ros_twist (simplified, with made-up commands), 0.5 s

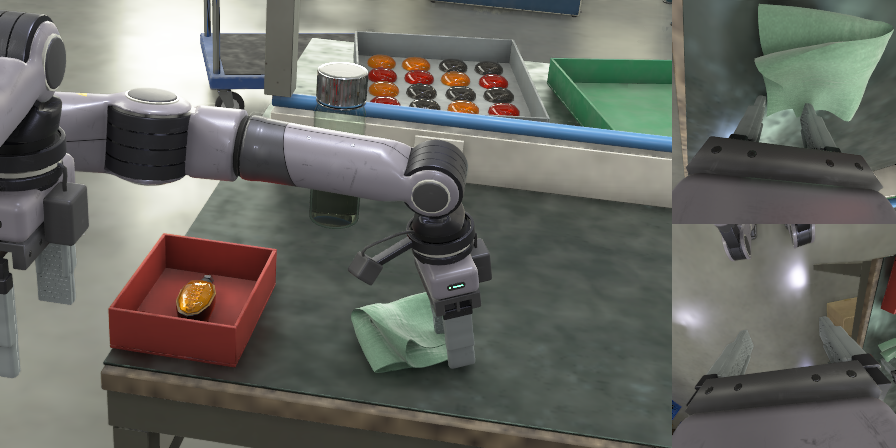R 339 37 978, 0 0 -100, 0 100 0, 94. L 650 415 778, 18 16 -97, -35 93 9, 50. Camera 668 -635 1441, -13 88 -45, 98 18 6

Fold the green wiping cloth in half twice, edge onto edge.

right_twist: {linear: {x: 0.000, y: 0.000, z: 0.000}, angular: {x: 0.00, y: 0.00, z: 0.00}}
right_gripper: {position: 0.094}
left_twist: {linear: {x: 0.003, y: -0.011, z: 0.000}, angular: {x: 0.01, y: 0.00, z: 0.00}}
left_gripper: {position: 0.042}
